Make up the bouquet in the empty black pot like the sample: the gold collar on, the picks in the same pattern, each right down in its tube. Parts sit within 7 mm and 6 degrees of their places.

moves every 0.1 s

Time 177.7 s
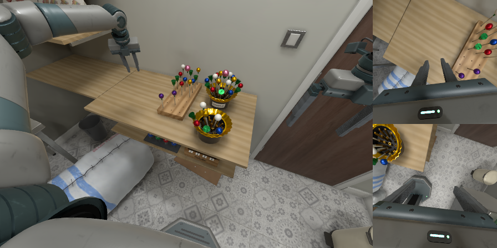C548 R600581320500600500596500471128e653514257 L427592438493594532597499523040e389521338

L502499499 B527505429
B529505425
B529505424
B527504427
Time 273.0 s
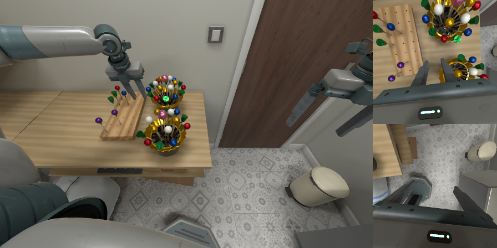C548 R600581320500600500596500471128e654514254 L444601388508598520600492498040e369527326

L452512547496501503500e504507506
L451514547496500504500e508507510
L452516548497500504500e512507514
L453517548497500504500e515506516
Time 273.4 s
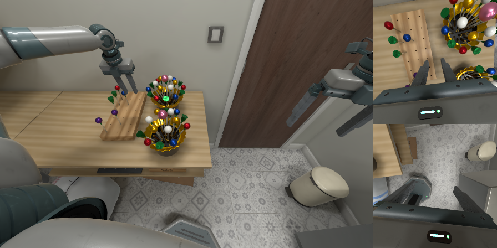C548 R600581320500600500596500471128e654514254 L427606404505599515600495498040e370529328

L454518548497500504500
L454518548
L455519548498500503500
L458521545
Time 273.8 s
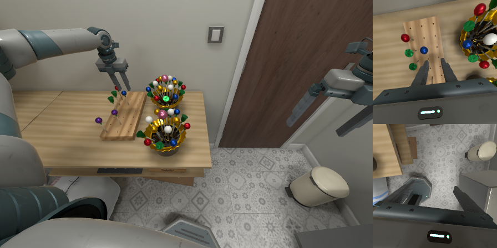C548 R600581320500600500596500471128e654514254 L412612421502599511600498498040e376533334

L464521540499501503500
L475515526
L488508513
hold
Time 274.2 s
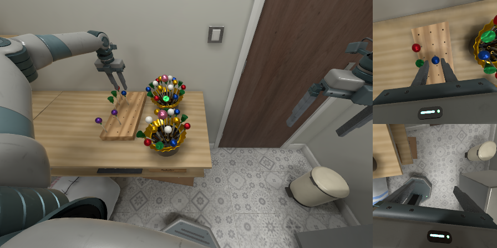C548 R600581320500600500596500471128e654514253 L404618429501600510600500497040e383537340

hold
hold
hold
hold
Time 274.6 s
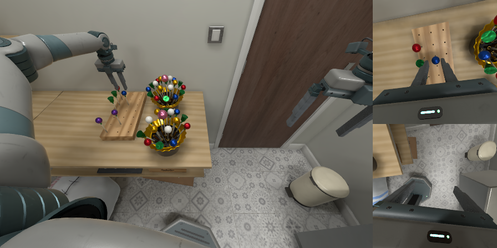C548 R600581320500600500596500471128e654514253 L404618430500599511600500497040e383538340

hold
L502498499
hold
hold
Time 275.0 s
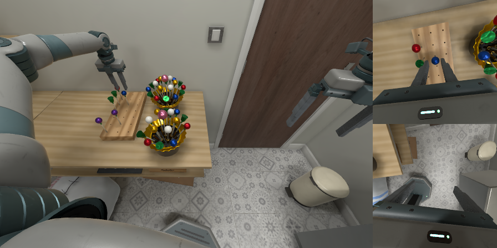C548 R600581320500600500596500471128e654514253 L404618430500599511600500497040e383537340

L501512499e506504505
L501524499
L500531499
L500526499
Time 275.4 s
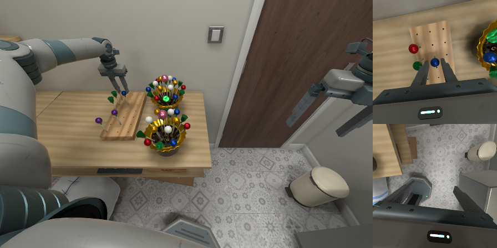C548 R600581320500600500596500471128e654514253 L404625430500599510600500497040e384540341

L500516499
hold
hold
L500498498500500500497
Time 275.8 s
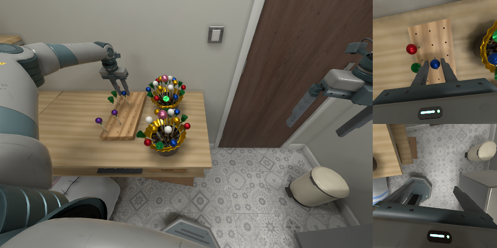C548 R600581320500600500596500471128e654514253 L404628430500599511600500497040e384542342

L500498498500500500496
hold
hold
L500499499500500500497
hold
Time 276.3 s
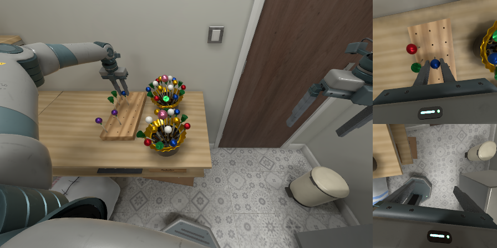C548 R600581320500600500596500471128e654514253 L404628430500599510600500497033e384542341

L501499499500500500497
L501498498
L501498498500500500497
hold
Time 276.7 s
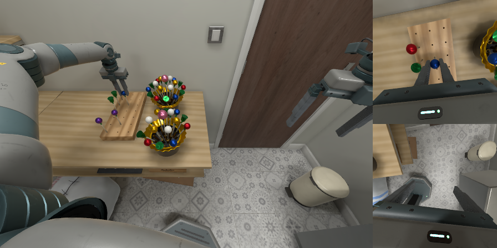C548 R600581320500600500596500471128e654514253 L404628430500599510600500497029e384542341

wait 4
L500498498
hold
hold
hold
L500484498
L501469498
